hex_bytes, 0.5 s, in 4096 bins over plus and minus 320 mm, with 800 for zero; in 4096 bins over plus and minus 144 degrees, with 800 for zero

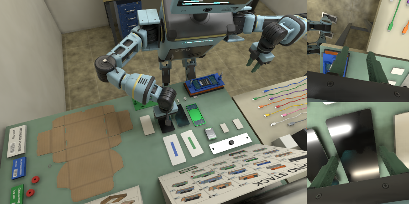R 58 847 417, 0 100 0, -95 0 -30, 81. L 516 695 644, 0 100 0, 28 0 -96, 36. Base. Camera 867, 0 85 52, 100 0 0

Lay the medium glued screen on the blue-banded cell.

8007FF808800800800637800800800800800800ABA800800800
